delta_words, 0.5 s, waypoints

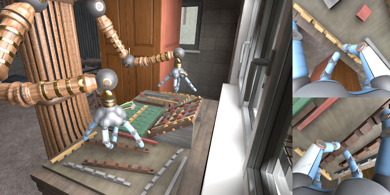R -150 466 626, 0 100 -1, -19 -1 -98, 17, tips 0 -17 178, 129 0 170, 0 19 178, -129 0 170. L 238 466 1301, 0 100 0, -39 0 -92, 16, tips 0 18 179, 144 0 160, 0 -18 178, -146 0 157. Base. Camera 531, 0 38 93, 100 1 0

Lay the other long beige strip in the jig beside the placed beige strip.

R left 10 up 36 away 78 ccw 20 close 15t500524484i488500506m500465475r512500506 L right 0 close 1i503500497m500500500r500500499
